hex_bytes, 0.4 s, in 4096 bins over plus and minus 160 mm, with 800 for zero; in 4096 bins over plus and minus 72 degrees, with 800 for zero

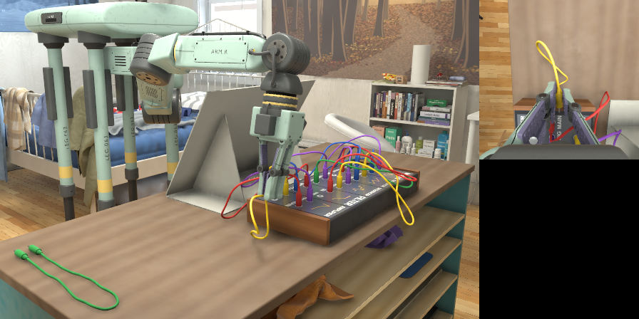R 53 265 836, -12 98 -13, -77 -1 64, 11. Base. Camera 368, 0 24 97, 100 0 0

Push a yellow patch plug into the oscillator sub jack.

7E17D29BE8017F681EEBB800800800
